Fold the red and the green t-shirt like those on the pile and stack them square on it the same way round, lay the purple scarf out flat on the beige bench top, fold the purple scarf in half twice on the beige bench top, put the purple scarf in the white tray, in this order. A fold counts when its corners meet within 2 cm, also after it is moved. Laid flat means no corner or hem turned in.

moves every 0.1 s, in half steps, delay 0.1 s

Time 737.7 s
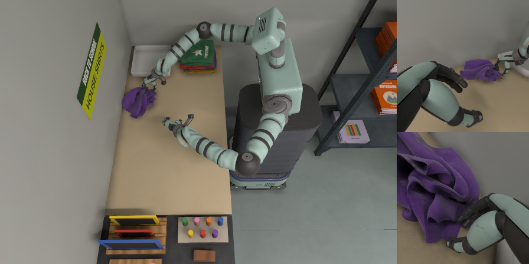C559 R426828523500600500400500499028t513519605i518559606m503560605e507755562 L468787440512567574599500483044t513489605i517433605m504432605e544742362

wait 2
Ri500500501
R502500501
hold
R504500501
hold
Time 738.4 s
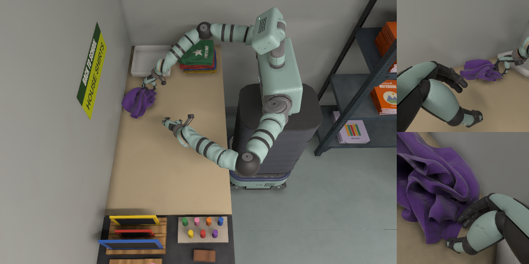C559 R425829523500600500400500499028t513519605i518559605m503560605e507756562 L468787440512567574599500483044t513489605i517433605m504432605e544742362

R503502503
hold
R504502501500502500500
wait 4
R503502503t500506500i500495500m500496500
R501502503
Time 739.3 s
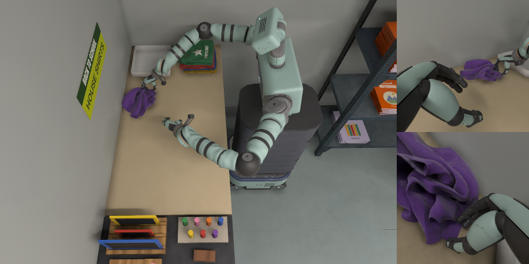C559 R425829523499600500400499500028t513519605i517559605m503560605e507756562 L468787440512567574599500483044t513489605i517433605m504432605e544743362

R499502502i500495500m500496500
R499502502t500505500i500494500m500496500
Rt500505500i500495500m500496500
R502504501i500495500m500496500
R499504502t500505500i500494500m500495500
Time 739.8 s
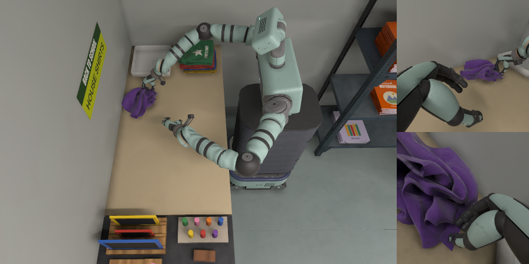C559 R424829523500600500400500500013t513527605i517552605m504553605e507756561 L468787440512567574599500483044t513489605i517433605m504432605e544743362

R499502502t500505500i500495500m500496500
R500502500t499505500i500495500m500495500
R500504500t499505500i500494500m500495500
Rt500506500i500495500m500495500
Rt500506500i500495499m500495500
